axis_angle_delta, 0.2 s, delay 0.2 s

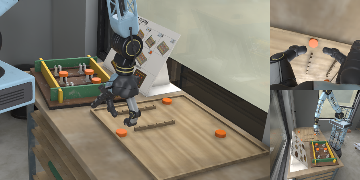R 519 -128 864, -1 3 -100, 15 99 3, 48, tips 0 -37 158, 30 123 159, 0 34 160, -30 125 157. Camera -492 -1058 1556, 70 60 -39, 67 -74 6

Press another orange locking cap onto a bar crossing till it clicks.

position: -0.4 -0.5 -0.1; rotation: -0.49 0.07 -0.87 0.6; gripper: 4.8; thumb: 0.0 0.0 0.0; index: 0.0 0.2 -0.2; middle: 0.0 0.0 0.0; ring: 0.0 0.1 0.0
